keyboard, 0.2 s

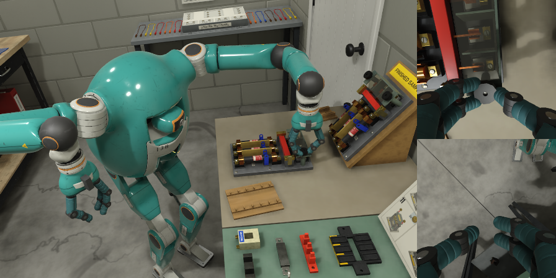R -345 600 564, 0 100 0, 63 0 78, 17, tips 0 -17 145, 12 16 146, -12 16 147. L 231 697 852, -1 100 1, 99 1 -13, 13, tips 0 16 144, 12 -15 146, -12 -13 146. Base. Camera 772, -6 59 81, 99 11 0

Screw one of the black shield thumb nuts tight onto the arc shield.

R> x1 L> d1 s1 e3 x13 thumb 0 4 5 index 0 -2 3 middle 0 -3 3
